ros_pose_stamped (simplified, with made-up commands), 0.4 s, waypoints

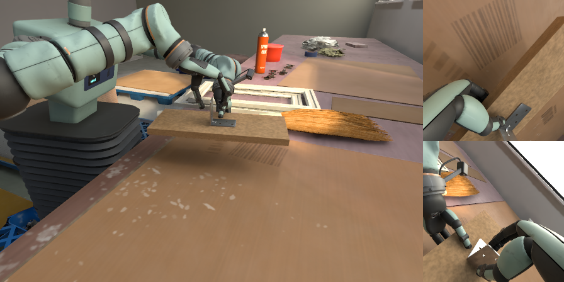R 559 -245 165, 13 3 -99, 99 1 13, 34, tips 13 16 104, 16 63 106, 5 62 106. L 579 -212 110, -3 -100 7, -2 7 100, 10, tips 12 -29 104, 17 -52 104, 4 -52 105. Camera 641 -780 362, -13 87 -48, 99 16 1
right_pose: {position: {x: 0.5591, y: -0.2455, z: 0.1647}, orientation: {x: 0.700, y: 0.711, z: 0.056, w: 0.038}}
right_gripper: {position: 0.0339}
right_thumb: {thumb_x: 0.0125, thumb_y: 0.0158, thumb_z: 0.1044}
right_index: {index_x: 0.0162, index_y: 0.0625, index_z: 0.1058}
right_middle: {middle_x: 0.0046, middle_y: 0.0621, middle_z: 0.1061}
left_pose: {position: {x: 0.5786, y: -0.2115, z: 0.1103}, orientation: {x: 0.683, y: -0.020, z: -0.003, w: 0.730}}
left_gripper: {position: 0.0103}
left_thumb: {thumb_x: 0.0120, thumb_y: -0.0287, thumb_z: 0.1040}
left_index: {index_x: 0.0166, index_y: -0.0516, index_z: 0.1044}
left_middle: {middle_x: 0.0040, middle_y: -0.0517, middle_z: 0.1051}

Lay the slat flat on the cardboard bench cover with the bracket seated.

right_pose: {position: {x: 0.5650, y: -0.2542, z: 0.1649}, orientation: {x: 0.700, y: 0.710, z: 0.060, w: 0.034}}
right_gripper: {position: 0.0806}
right_thumb: {thumb_x: 0.0133, thumb_y: -0.0118, thumb_z: 0.1026}
right_index: {index_x: 0.0178, index_y: 0.0873, index_z: 0.1046}
right_middle: {middle_x: 0.0038, middle_y: 0.0884, middle_z: 0.1059}
left_pose: {position: {x: 0.5784, y: -0.2115, z: 0.1114}, orientation: {x: 0.682, y: -0.020, z: -0.003, w: 0.731}}
left_gripper: {position: 0.0000}
left_thumb: {thumb_x: 0.0136, thumb_y: -0.0518, thumb_z: 0.0940}
left_index: {index_x: 0.0169, index_y: -0.0373, index_z: 0.0988}
left_middle: {middle_x: 0.0044, middle_y: -0.0425, middle_z: 0.1013}
